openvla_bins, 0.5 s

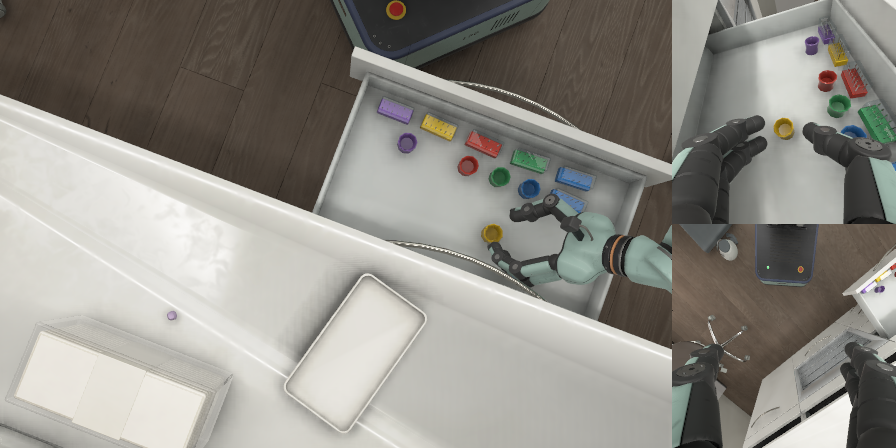R -228 -541 761, -1 8 100, 41 91 -7, 152, tips 0 -92 177, 15 90 178, -15 90 178. L 293 18 1161, -64 -14 75, 44 -87 21, 48, tips 0 36 176, 15 -34 178, -15 -34 178. Camera 1218, 1 -8 -100

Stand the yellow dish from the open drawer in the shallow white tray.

128 128 128 128 128 128 255 128 128 128 128 128 128 128 128 128 112 125 148 128 128 128 80 128 128 128 128 128 128 128 128 128
